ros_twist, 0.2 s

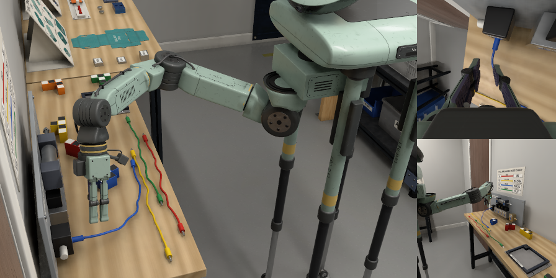R 807 182 122, 11 40 -91, 22 -90 -37, 27. Base. Camera 860 1127 973, -28 -78 -57, -95 32 2

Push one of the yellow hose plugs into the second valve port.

twist: {linear: {x: -0.086, y: 0.026, z: 0.020}, angular: {x: -0.16, y: -0.16, z: 0.68}}
gripper: {position: 0.027}
cmd_vel: {linear: {x: 0.000, y: 0.000}, angular: {z: 0.00}}
